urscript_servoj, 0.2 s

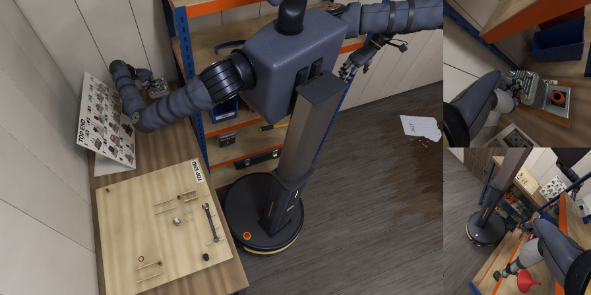R joints 72 143 -118 115 123 -70 -132, 17 -465 242, 0 0 -100, 13 99 0, 96, tips 15 -12 123, 21 106 124, 4 106 125, -13 107 122, -28 104 102. L joints 39 41 -33 70 81 -72 -60, 584 294 187, 0 0 -100, -42 91 0, 0, tips 15 -43 123, 27 -60 127, 4 -33 113, -10 -42 56, -22 -42 51. Torso joints 931. Base. Camera -428 561 1135, 46 -30 -83, -59 -81 -4
servoj([1.2580, 2.4958, -2.0577, 2.0144, 2.1547, -1.2176, -2.3017]) # right
rq_move(0) # right
set_thumb([0.015, -0.012, 0.123]) # right
set_index([0.021, 0.106, 0.124]) # right
set_middle([0.004, 0.106, 0.125]) # right
set_ring([-0.013, 0.107, 0.122]) # right
set_little([-0.028, 0.104, 0.102]) # right
servoj([0.6811, 0.7078, -0.5716, 1.2284, 1.4188, -1.2574, -1.0453]) # left
rq_move(255) # left
set_thumb([0.015, -0.043, 0.123]) # left
set_index([0.027, -0.060, 0.127]) # left
set_middle([0.004, -0.033, 0.113]) # left
set_ring([-0.010, -0.042, 0.056]) # left
set_little([-0.022, -0.042, 0.051]) # left
set_torso([0.931])
set_base([0.000, 0.000, 0.0000])

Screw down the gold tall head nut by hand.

servoj([1.2603, 2.4906, -2.0584, 2.0074, 2.1567, -1.2200, -2.3026]) # right
servoj([0.6880, 0.6995, -0.5784, 1.2285, 1.4136, -1.2583, -1.0421]) # left
set_thumb([0.024, -0.089, 0.088]) # left
set_index([0.014, -0.020, 0.104]) # left
set_middle([0.004, -0.031, 0.111]) # left
set_ring([-0.010, -0.044, 0.055]) # left
set_base([0.000, 0.000, 0.0001])
